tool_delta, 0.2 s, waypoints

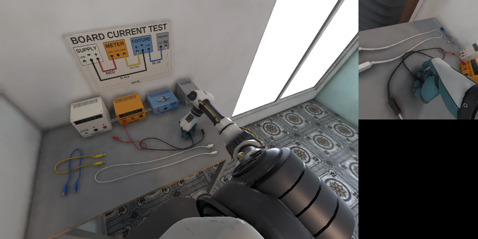R 49 689 487, 0 100 0, -81 0 -59, 1, tips 19 35 106, 21 57 107, 6 45 62, -10 43 56, -22 42 50. Base. Head -40 49. Camera 685, 0 75 66, 100 0 0

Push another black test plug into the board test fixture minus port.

R500500500500500500505t500496500i500504500m500500500r500500500l500500501 B500500500
